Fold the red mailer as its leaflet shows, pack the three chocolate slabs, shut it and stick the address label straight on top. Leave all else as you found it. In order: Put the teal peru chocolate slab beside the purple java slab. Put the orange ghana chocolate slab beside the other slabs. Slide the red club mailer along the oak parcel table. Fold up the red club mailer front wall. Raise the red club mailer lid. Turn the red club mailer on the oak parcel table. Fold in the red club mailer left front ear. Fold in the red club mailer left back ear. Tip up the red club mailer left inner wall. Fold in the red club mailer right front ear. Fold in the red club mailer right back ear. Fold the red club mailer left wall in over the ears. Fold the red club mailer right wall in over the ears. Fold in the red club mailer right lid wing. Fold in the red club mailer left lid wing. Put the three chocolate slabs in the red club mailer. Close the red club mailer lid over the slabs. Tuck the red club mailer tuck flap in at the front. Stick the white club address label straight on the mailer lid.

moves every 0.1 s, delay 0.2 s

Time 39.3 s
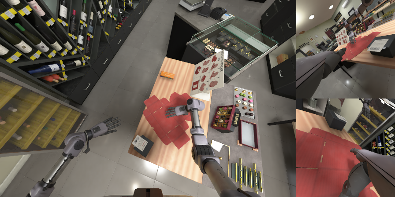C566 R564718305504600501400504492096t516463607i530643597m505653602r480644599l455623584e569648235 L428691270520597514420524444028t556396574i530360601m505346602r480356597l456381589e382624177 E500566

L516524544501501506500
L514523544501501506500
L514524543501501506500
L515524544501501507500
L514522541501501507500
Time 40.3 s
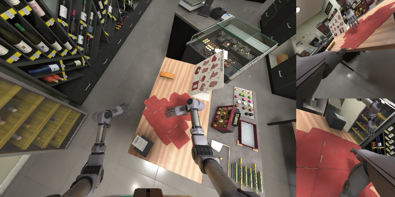C566 R564718305504600501400504492096t516463607i530643597m505653602r480644599l455623584e569648235 L441713307503599515416511447028t556396574i530360601m505346602r480356597l456381589e429654211 E500566

R498527501499500500500
R498524500
R499514501
R500510500
R499509500
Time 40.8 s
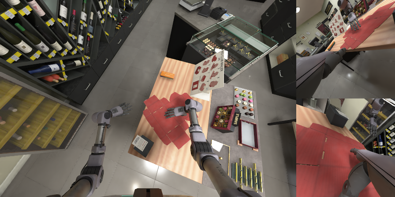C566 R564726305504600500400504492096t516463607i530643597m505653602r480644599l455623584e568647239 L441713307503599516416511447028t556396574i530360601m505346602r480356597l456381589e429654210 E500566

R500506500
Rm500499501
Rm500498503
Rm500496505
Rm500495507
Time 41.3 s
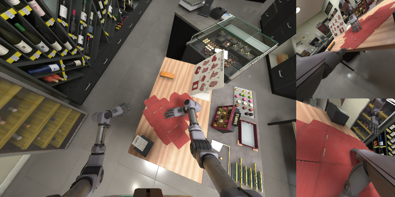C566 R564730305504600500400504492096t516463607i530643597m505655600r480644599l455623584e567646241 L441713307503599516416511447028t556396574i530360601m505346602r480356597l456381589e429654210 E500566

R500503499m500494508
R500504499m500493508
Rm500497504
hold
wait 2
R500505499
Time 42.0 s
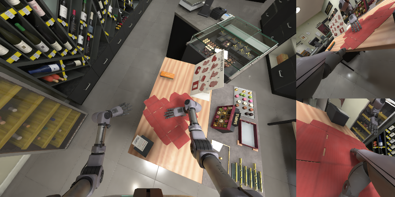C566 R563729306503600501400503492096t516462606i530643597m505654602r480644599l455623584e567646242 L441713307503599516416511447028t556396574i530360601m505346602r480356597l456381589e429654210 E500566

hold
Rt499501501m500503496
Rm500505492
Rm500505492
R500503498m500505492r499505493
Rm500505492r499505493
Rm500505492r499505493
R499503499m500500499r499505493
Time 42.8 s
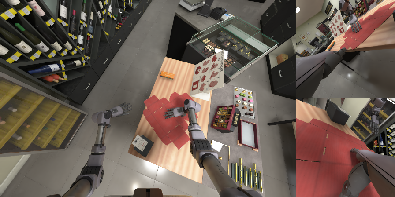C566 R564730306505600501400505492096t516462606i530643597m505658596r480645598l455623584e567646241 L441713307503599516416511447028t556396574i530360601m505346602r480356597l456381589e429654210 E500566

R494504501500502501500i500499501m500497505r500502498
R489504503500504501500m500496506r500499501
R485504504500506501500i500498502r500496505
R483505504499507501500i500497503m500496505r500496505
R482505504499508501500t500501501
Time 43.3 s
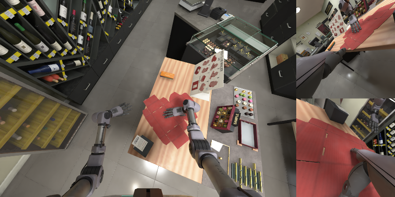C566 R562730307506600501400506495096t516462606i530644596m505659595r479649593l455623584e565646241 L441713307503599516416511447028t556396574i530360601m505346602r480356597l456381589e429654210 E500566

R482505505500508501500
R482506505500509501500
R482506505500511501500
R482506505500512501500
R482506505499512501500
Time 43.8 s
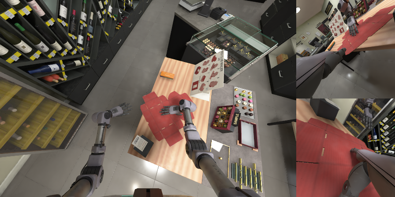C566 R554730311505600500400505508096t516462606i530643597m505658597r480645597l455623584e561647241 L441713307503599516416511447028t556396574i530360601m505346602r480356597l456381589e429654210 E500566

R481506506499513501500i500501499m500492509r500499501
R482506506500513500500m500488513r500498501
R483506505500513500500i500501500m500485515
R484506505500514500500i500499501m500485515r500498501
R485506505499514500500i500499501r500500501
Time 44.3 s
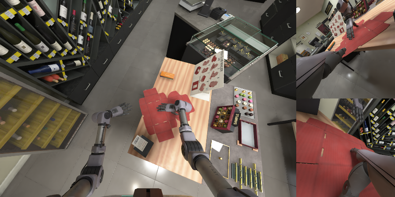C566 R545730315505600499404505529096t515462606i530643597m505656598r480645597l455623584e555648239 L441713307503599516416511447028t556396574i530360601m505346602r480356597l456381589e429654210 E500566

R485506504499513500500m500489512r500501500
R487507504499512499500
R487507503498512499500
R487506503498511499500
R488506503498510499500
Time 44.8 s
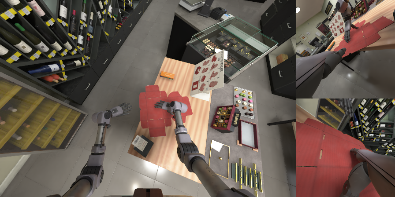C566 R538730319503600500413503549096t515462606i530643597m505653602r480644598l455623584e550649237 L441713307503599516416511447028t556396574i530360601m505346602r480356597l456381589e429654210 E500566

R489507503498510499500
R490507502498509498500
R493507500498506498500
R497507497
hold
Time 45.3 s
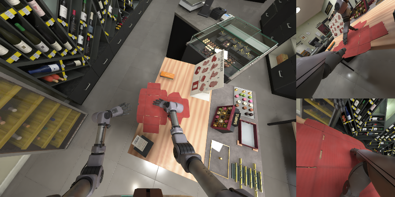C566 R532729323503600499422503563096t515462606i530643597m505653603r480644598l455623584e544648237 L441713307503599516416511447028t556396574i530360601m505346602r480356597l456381589e429654210 E500566

R499507496
R499507496498501499500
R499506496
Re498504500 Le500504500
Re498509498 L499499499e499508499
Re497512497 Le498511498
Re497514496 Le498513499
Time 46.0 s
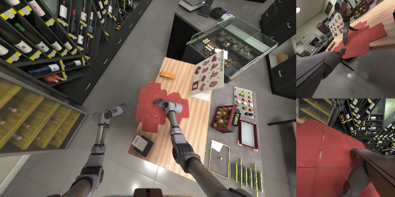C566 R531729323503600500423502564096t515462606i530643597m505652603r480644598l455623584e544648237 L441712307503599516416511447028t556396574i530360601m505346602r480356597l456381589e429654210 E500566

Re497516496 Le498515499
Re496518496 Le498517499
Re496520495 Le497519499
Re496522496 Le497520500
Re496521497 Le497520500
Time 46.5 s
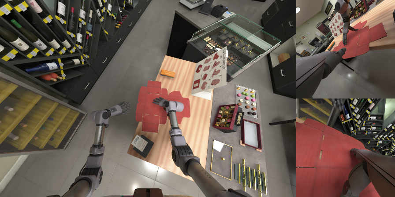C566 R531722323503600500423502564096t514462606i530643597m505652603r480644598l455623584e543649234 L441705307503599516416511447028t556396574i530360601m505346602r480356597l456381589e427654209 E500566

R500506496e496521497 Le496520501
Re496520498 Le496520501
Re496520499 Le496520502
Re496520499 Le496520503
Re496520500 Le496520503
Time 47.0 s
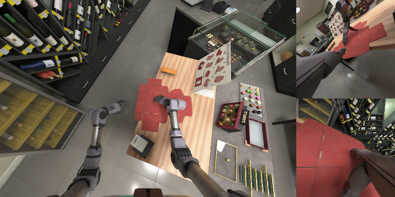C566 R531710323503600500423502564096t514462606i530643597m505652604r480644598l455623584e541650231 L441694307503599516416511447028t556396574i530360601m505346602r480356597l456381589e425653209 E500566

Re496518500 Le496518503
Re496515501 L500501500e497515503
R500507496e497512501 Le498512503
Rm500502498e497510501 Le498510502
Rm500503496
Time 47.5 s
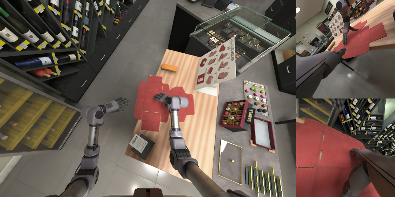C566 R531700323503600500423502564096t514462606i530643597m505652604r480644598l455623584e540650231 L441683307503599516416511447028t556396574i530360601m505346602r480356597l456381589e423653210 E500566

Rm500503496e498504501 Le499505501
hold
Rm500498501
Rm500495506
hold
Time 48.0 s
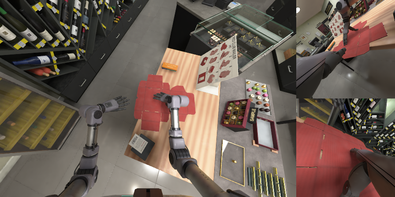C566 R531697323504600498423504564096t514462606i530643597m505656598r480644598l455623584e539650231 L441680307503599516416511447028t556396574i530360601m505346602r480356597l456381589e422652211 E500566

hold
R500505497
R500505499 L500501501 B498500500
R500505502m500494508 L500501505 B495499501
R500505505m500492510 L500501508 B492499501
R500505507m500490512 L500500510 B489499501
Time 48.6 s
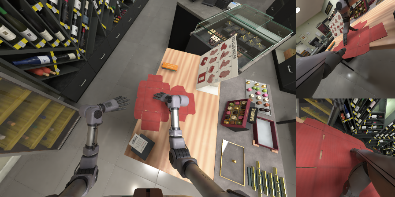C566 R531697324504600498423504564096t514462606i530643597m505655599r480644598l455623584e539649232 L441680308503599516416511447028t556396574i530360601m505346602r480356597l456381589e422652211 E500566

R500506509m500492508 L499500512 B487500501
R501506510m500498502 L500500512 B487499501
R500506510 L500501512 B487499501
R501506508 L501501512 B487499501
R500506507499501500500 L500500510 B489500501
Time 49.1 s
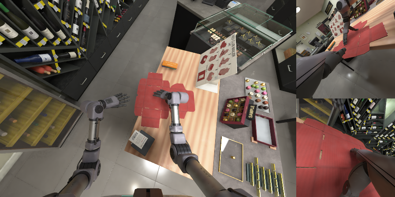C566 R531697330503600499424503564096t515462606i530643597m505655600r480644598l455623584e540648238 L441680314503599516416511447028t556396574i530360601m505346602r480356597l456381589e424652218 E500566

R500506505m500495505 L499500507 B491500501
R500505502 L499500505500501500500 B495500501
R499505499m500493507
R497506500m500491509 L497500501500499500500 B498500498
R492506504499499500500m500489511 L493501501 B496499493
